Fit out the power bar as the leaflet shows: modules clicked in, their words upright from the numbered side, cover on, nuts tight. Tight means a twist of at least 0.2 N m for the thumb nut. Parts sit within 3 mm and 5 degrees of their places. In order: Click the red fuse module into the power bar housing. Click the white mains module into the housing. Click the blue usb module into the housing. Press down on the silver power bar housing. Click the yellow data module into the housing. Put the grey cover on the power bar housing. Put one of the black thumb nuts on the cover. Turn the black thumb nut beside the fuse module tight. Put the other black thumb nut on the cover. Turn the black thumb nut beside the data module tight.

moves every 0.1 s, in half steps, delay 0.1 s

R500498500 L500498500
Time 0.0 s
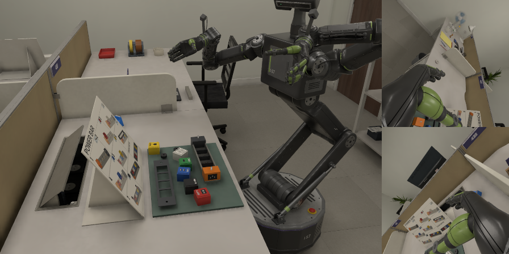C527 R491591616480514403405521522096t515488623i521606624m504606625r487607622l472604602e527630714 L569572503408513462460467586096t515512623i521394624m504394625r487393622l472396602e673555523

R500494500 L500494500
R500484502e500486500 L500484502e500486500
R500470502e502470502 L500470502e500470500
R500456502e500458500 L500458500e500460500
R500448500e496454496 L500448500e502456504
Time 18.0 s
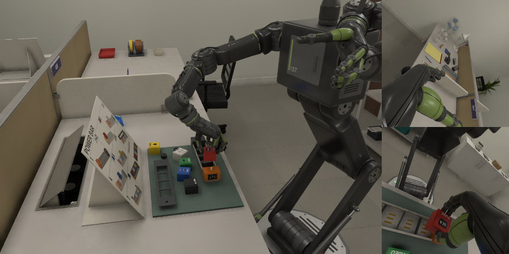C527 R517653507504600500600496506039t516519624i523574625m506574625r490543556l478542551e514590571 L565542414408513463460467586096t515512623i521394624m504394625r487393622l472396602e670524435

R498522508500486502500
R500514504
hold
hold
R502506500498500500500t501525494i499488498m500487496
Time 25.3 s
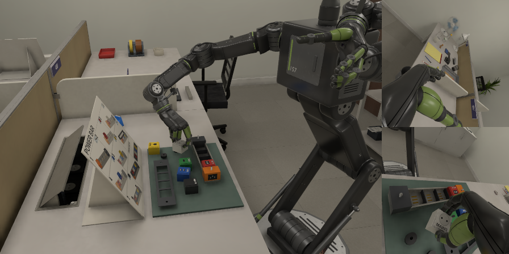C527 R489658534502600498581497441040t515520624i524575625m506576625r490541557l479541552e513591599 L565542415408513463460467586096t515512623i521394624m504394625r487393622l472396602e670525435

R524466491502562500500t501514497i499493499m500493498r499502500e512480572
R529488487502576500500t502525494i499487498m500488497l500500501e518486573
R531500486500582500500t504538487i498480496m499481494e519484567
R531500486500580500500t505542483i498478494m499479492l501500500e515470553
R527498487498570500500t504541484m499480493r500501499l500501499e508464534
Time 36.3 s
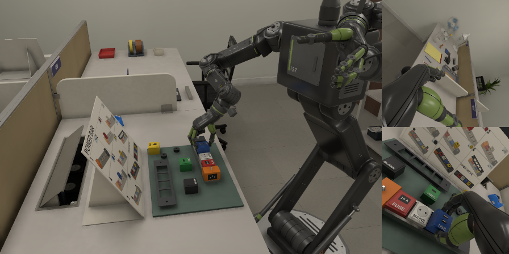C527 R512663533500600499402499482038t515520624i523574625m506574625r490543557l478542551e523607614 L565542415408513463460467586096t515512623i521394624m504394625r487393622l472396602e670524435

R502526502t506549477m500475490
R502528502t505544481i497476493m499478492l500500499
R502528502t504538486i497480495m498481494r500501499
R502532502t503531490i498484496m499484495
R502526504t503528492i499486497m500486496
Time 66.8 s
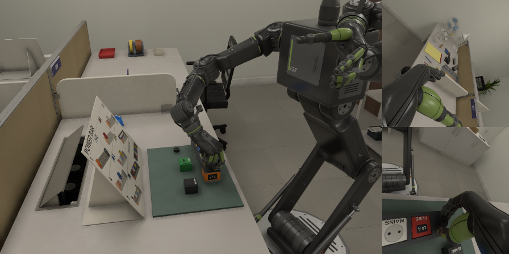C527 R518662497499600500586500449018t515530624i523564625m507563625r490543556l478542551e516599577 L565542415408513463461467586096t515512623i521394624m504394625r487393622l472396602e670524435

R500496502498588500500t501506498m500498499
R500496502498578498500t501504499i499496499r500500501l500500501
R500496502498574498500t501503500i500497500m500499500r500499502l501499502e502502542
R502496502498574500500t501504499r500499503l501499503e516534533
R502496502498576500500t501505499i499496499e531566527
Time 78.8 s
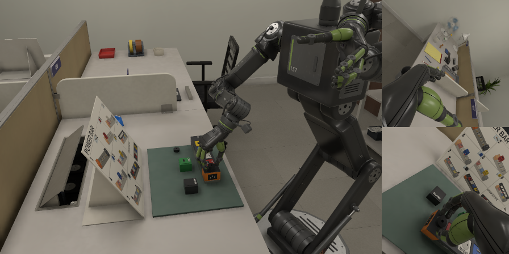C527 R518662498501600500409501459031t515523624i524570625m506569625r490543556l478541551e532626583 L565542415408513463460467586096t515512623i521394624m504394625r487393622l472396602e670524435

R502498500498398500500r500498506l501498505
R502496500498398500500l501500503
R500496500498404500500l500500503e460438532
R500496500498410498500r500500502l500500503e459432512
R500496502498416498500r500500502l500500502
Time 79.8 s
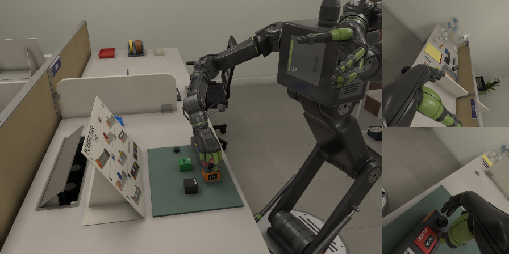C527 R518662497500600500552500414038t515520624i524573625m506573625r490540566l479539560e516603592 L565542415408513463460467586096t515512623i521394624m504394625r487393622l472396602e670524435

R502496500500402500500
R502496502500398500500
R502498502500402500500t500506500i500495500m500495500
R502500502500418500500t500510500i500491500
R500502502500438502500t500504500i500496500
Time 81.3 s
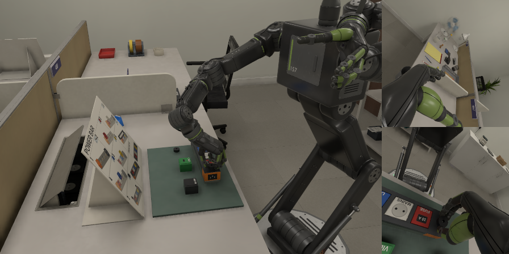C527 R518662497500600499600500494018t515530624i524563625m506563624r490540561l479539556e520599561 L565542414408513463460467586096t515512623i521394624m504394625r487393622l472396602e670524435

R502498502498596500500t502514496l500500498e483518599
R500498500498600500500t502512497i499495499m500497499r500501497l500501498
R500498500498600500500t502510497i499496499m500498499l500501498
R500498502498594498500t502509498m500499499r500501498
R502498502498584498500t501507498i499497499r500501499l500501499
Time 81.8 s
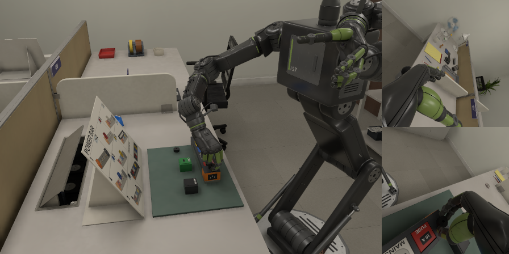C527 R518662497499600499557500418019t515530624i524563625m506563625r490540558l479540552e517603587 L565542415408513463460467586096t515512623i521394624m504394625r487393622l472396602e670524435

R502498502498580498500l500501499
R500498502500576500500t502508498i499496499r499502499
R500498502500576500500t502511497i499495498m500497499
R502500502500580500500t503514496i499493498m500495498
R500498502498588500500t503515496
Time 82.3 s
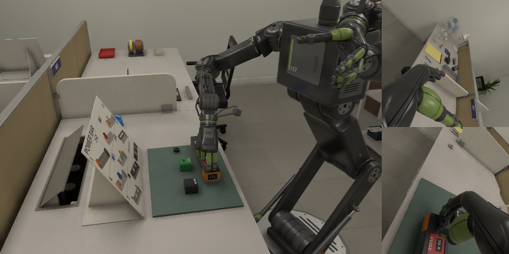C527 R519662498500600500486500401019t514530624i524563625m506564624r490542556l478541551e518605598 L565542414408513463460467586096t515512623i521394624m504394625r487393622l472396602e670524435

R500498502498594500500i499492498m499494498
R500498502500598500500r500501499
R500498502502598500500
R500498502502592500500t503512497i498493498m500495499
R500498504502580500500t503511497m500496499l500501500
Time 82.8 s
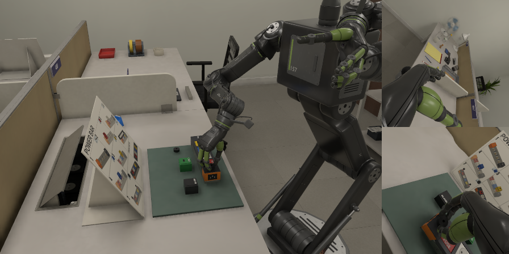C527 R519662498501600498415500447018t515530624i524563625m506563624r490543556l478541551e527620590 L565542414408513463460467586096t515512623i521394624m504394625r487393622l472396602e670524435

R500498504502566500500t503510497i499495498m500497499e525522441
R500498504502548500500t502506499i500497499m500498499
R500498504502526500500t500501500i500499500m500499500l500499500
R500498504502500500500t499499500i500502500m500502500
R500496504500472500500t499497500i500504500m500504500
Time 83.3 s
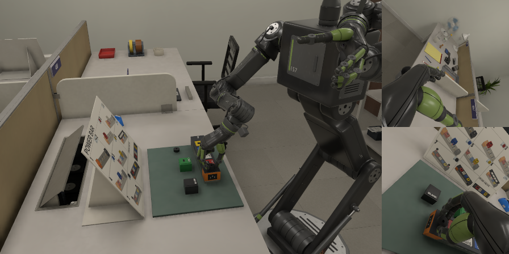C527 R519662498501600499401501489020t515529624i524564625m506564625r490543556l478542551e533626578 L565542414408513463460467586096t515512623i521394624m504394625r487393622l472396602e670524435

R500494502500444500500t500493500i500509500m500509500r500499501l501500501
R500496502500418500500t500491500r500499502l501498503e463466566
R500498502500404500500t500494500r500498506l501498505
R502498502500398500500r500499504l500499503
R502496500498400500500r500499506l501500502e462442552
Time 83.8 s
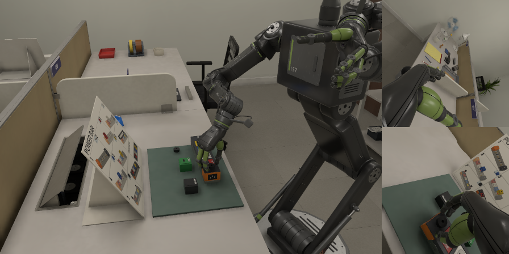C527 R518662498501600500429500430037t515520624i524573625m506573625r490541560l478539555e526619591 L565542415408513463460467586096t515512623i521394624m504394625r487393622l472396602e670524435

R500498502498406500500r500499505l501500502
R500498502498412500500e465436514
R500498500498418498500r500500502l500500502
R498496500500424498500r500500501l500500502
R500496502500424500500
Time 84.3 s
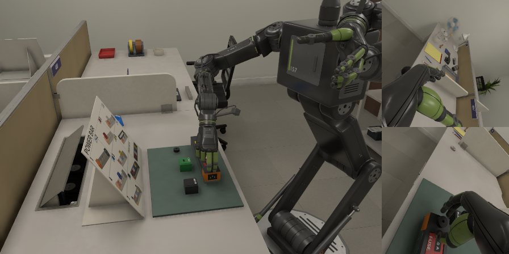C527 R518662498500600500505500400038t515520624i524573626m506573625r490540565l478539557e517604597 L565542414408513463460467586096t515512623i521394624m504394625r487393622l472396602e670524435

R502496502498422500500
R502496500498420500500l501500501
R502496500500412500500m501501500
R502496500500404500500
R502498500500398500500
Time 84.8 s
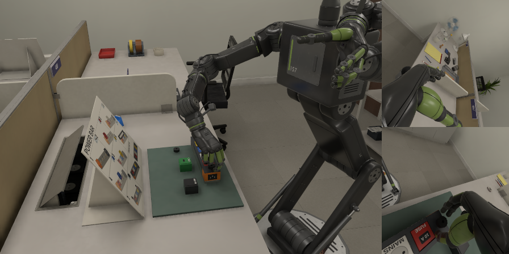C527 R518662497500600499574500433038t515520624i524573626m506573625r490540566l479539559e516601586 L565542415408513463460467586096t515512623i521394624m504394625r487393622l472396602e670524435

R502498502500398500500t500503500i500497500m500498500
R502498502502412500500t500505500i500495500m500490500
R502502502502432502500t500505500i500494500
R500502504500458502500t500505500i500494500m500495500
Rt500504500i500495500m500498500
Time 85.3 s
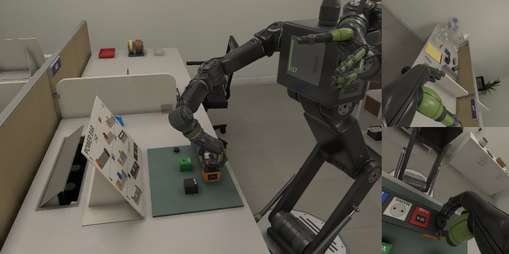C527 R519662497500600498600500506027t515524624i524568626m507565625r490540566l479539559e520599561 L565542414408513463460467586096t515512623i521394624m504394625r487393622l472396602e670524435

Rt500504500
Rt500501500
Rt501506498i499497499m500497499r500500499l500500499
R500498502502524502500t501512497i499494498m499494498r500500497l500500497e491498518
R500500502502558502500
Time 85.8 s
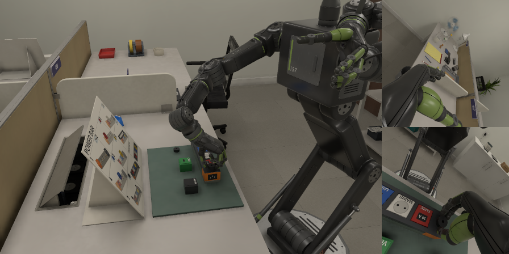C527 R519662497500600499600500507020t515528624i524564625m507563625r490540566l479539559e521598559 L565542414408513463460467586096t515512623i521394624m504394625r487393622l472396602e670524435

R500500504500582500500t501510498r500500497
R500500504498594500500i499494499r500500497l501501498e481514599
R500500504498600500500t502512497m500495499l501501498
R498500504498602500500i499493498m500495498r500500497l501501498
R498500502498598500500t503510497i499494498r500500497l500500498
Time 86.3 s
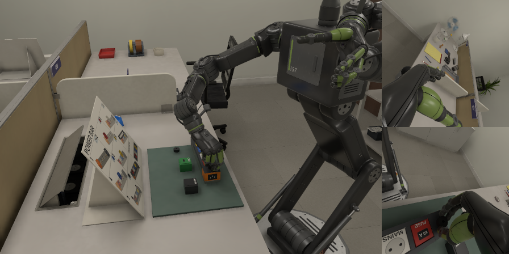C527 R518662497500600500572501431018t514529624i524563625m506562625r490540561l479540555e516601581 L565542415408513463460467586096t515512623i521394624m504394625r487393622l472396602e670524435

R500500504498590500500t502507499i499496499m500496499l500500498e503506566
R500500504498584500500t502505499i499497499m500498499r500501497l500500498e515524551
R500500504498582500500l500501499
R502500504500580500500t501503499i499498499m500499499r500502499
R502502504500582500500r500501501l500500501
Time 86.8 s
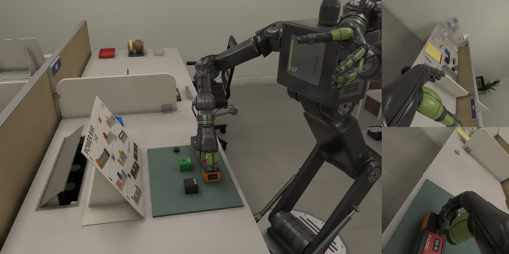C527 R518662498500600500498500400019t514529624i524564625m506563625r490541557l479541552e518605597 L565542414408513463460467586096t515512623i521394624m504394625r487393622l472396602e670524435

R500500504500588502500t502504499i499496499m500497499
R500500504500594502500t502509498i499494499m500495499
R500500504500600500500t503513497i499491498m500493498r499501499l500501499
R500500504500598500500
R500500504502590502500t502513497m500493498r500501498
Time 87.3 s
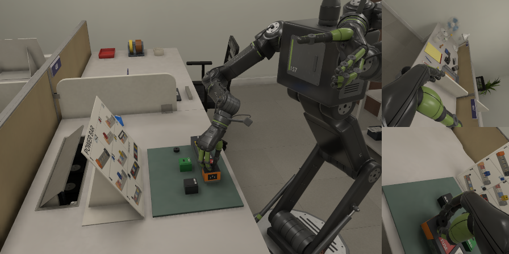C527 R518662498501600498423500436018t515529624i524563625m506562625r490542558l478541553e526618593 L565542414408513463460467586096t515512623i521394624m504394625r487393622l472396602e670524435

R502500504502578502500t501510497i499494498m500495498l500500499
R502500504502562500500t501507498i499496499m500497499e523518443
R502500504502542500500t501504499i499498499m500498499
R502500504504522500500t501500500i500499500m500499500r499500501l500500501
R502498504502496500500t500498500i500502500m500502500
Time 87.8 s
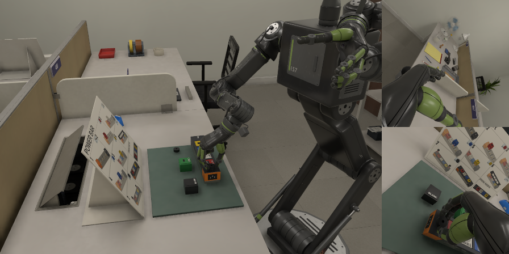C527 R518662498501600498401500489019t514529624i524563625m506562625r490543556l478541551e533626578 L565542414408513463460467586096t515512623i521394624m504394625r487393622l472396602e670524435

R500496504500466500500t500496500i500504500m500504500
R500496502500438500500t500491500i500510500m500511500r500500502l500500501
R500496502500414500500r501498503l501499503
R500496502500402500500t500496500i500506500r500499503e459452572
R500496500500398500500m500502500r500497504l501498505
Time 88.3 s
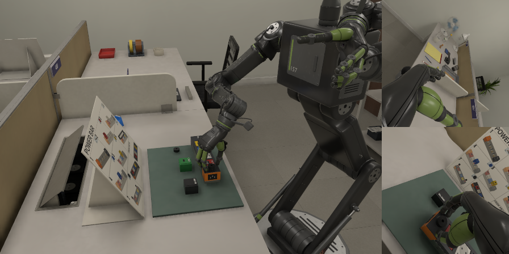C527 R518662498501600500419500441038t515520624i524573626m506573625r490542560l478541554e529622588 L565542415408513463460467586096t515512623i521394624m504394625r487393622l472396602e670524435

R500496500498402500500r500498504
R500498500498406500500i500499500e463440528
R500498500500410500500r500500502l500500502
R498496500500418498500
R498494502498424498500r500501502
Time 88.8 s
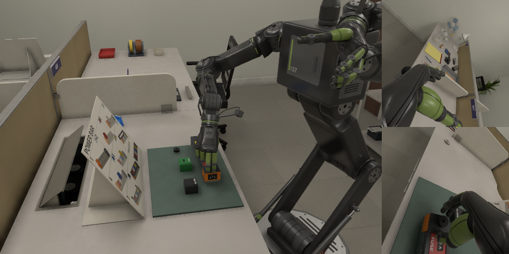C527 R518662498499600501495501400038t515520624i524573626m506573625r490539564l478539559e519607598 L565542414408513463460467586096t515512623i521394624m504394625r487393622l472396602e670524435

R500496500498424498500
R502496500500420500500
R502494498500416500500l501500500
R502496500500410500500
R502498500500402500500
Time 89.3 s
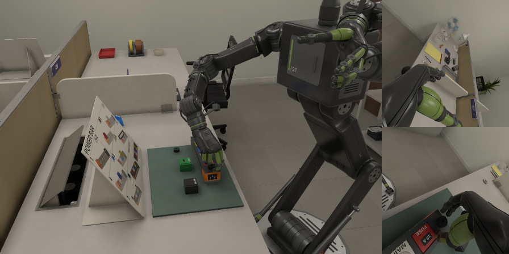C527 R518662497499600500565501424038t515520624i524573626m506573625r490540566l479539559e516602588 L565542415408513463460467586096t515512623i521394624m504394625r487393622l472396602e670524435

R502498502500398500500
R502498502500402500500t500505500i500494500m500495500e515478395
R502500502502418500500t500510500
R500500504502438500500t500504500i500494500m500495500
R500500504502466500500t500504500i500495500m500495500
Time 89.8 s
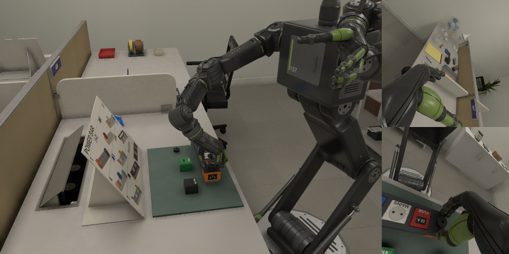C527 R519662497500600499600500500027t515526624i524568626m506569625r490540566l479539559e519599563 L565542414408513463460467586096t515512623i521394624m504394625r487393622l472396602e670524435

Rt500499500i500499500m500498500
Rt501504499i499498499m500498499r500500499
R500498504500500502500t501510498i499496499m500497499r500500497l500500498
Rt502516496i499492498m500494498
Rr500500497l501500497
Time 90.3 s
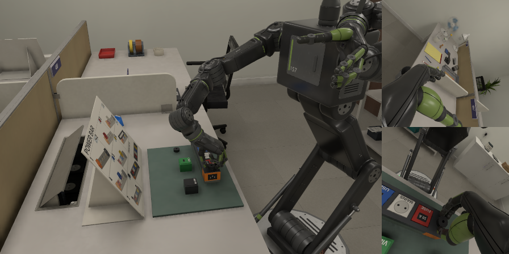C527 R518662497500600500600500509020t515529624i523564625m506565624r490540564l479539558e521598558 L565542415408513463460467586096t515512623i521394624m504394625r487393622l472396602e670524435

R502498502500506500500t502514496i499492498m500495498r500500497
R502498502498534500500t502514496l501501498
R502500502498566500500r500500497l500500498
R500500502498586500500l500500498e478514589
R500500502498598500500t502515496r500500497l500500498
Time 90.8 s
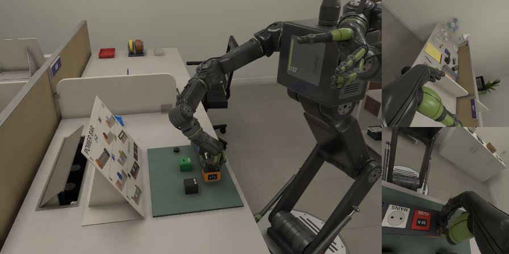C527 R518662497499600500597501475018t515530624i524563625m507563624r490540560l479540555e519600566 L565542415408513463461467586096t515512623i521394624m504394625r487393622l472396602e670524435

R500500502498602500500
R500500502498600500500r500501498l500501498
R500500502498594500500
R502500502498588500500t502513496m499496499r500501498l500501498e507512558
R502500502498584500500i499493498m499497499r500501499e516526545
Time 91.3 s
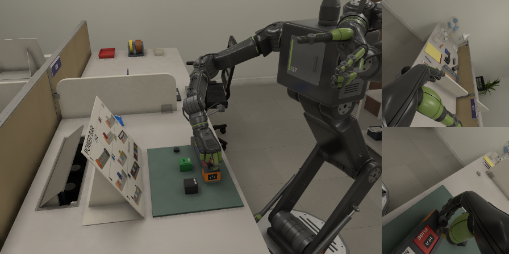C527 R518662497499600500539500408018t515530624i524563625m507563624r490541558l479541552e516602591 L565542415408513463460467586096t515512623i521394624m504394625r487393622l472396602e670524435

R500500502498580498500t502512497l500501499
R500500502500580500500t503511497i499494498m500497499r499502499
R500500502500586500500
R500500502498592500500
R500500502500596500500t503512497
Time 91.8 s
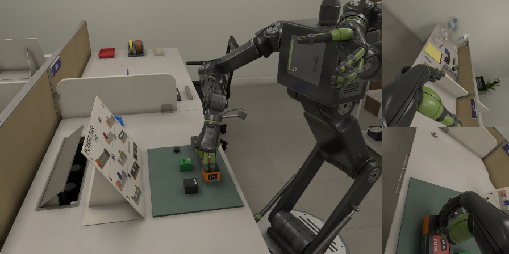C527 R519662498501600499463499407018t514530624i524563625m506564624r490543556l478542551e521611598 L565542414408513463460467586096t515512623i521394624m504394625r487393622l472396602e670524435

R500500502502600500500t503513497i498493498m500496499
R500500502502596500500t503513496i498492498
R500500502502588502500
R500500504502572502500t502512497i499493498e527526437
R500500504502556500500t502510497i499494498m500497499
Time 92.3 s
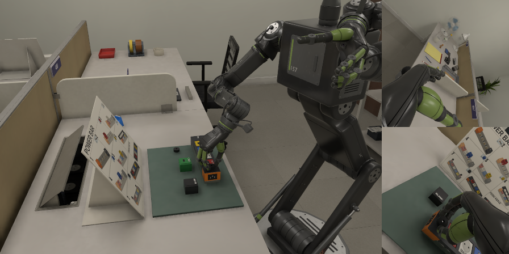C527 R519663498500600498405500468018t515530624i523563625m506563624r490543556l478542551e531625585 L565542414408513463460467586096t515512623i521394624m504394625r487393622l472396602e670524435

R500500504502536500500t501504499i500497499m500499499
R500500504502516500500t500499500i500501500m500501500
R500498504502486500500t500497500i500503500m500503500
R500496504502458500500t500496500i499505500m500505500
R500496502500432500500t500492500i500509500m500509500r500499504l500499503e467472558
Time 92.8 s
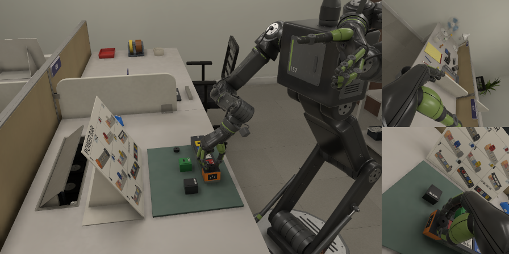C527 R519662498500600499402500480023t515527624i524566625m506565624r490543556l478542551e534627579 L565542414408513463460467586096t515512623i521394624m504394625r487393622l472396602e670524435

R500496502500410500500i500507500m500507501
R500498502500400500500r500498507l501498506
R502498500500398500500l500499503
R500496500498402500500r500501503l500500503
R502496500498408498500r500500502l500500502e459432524
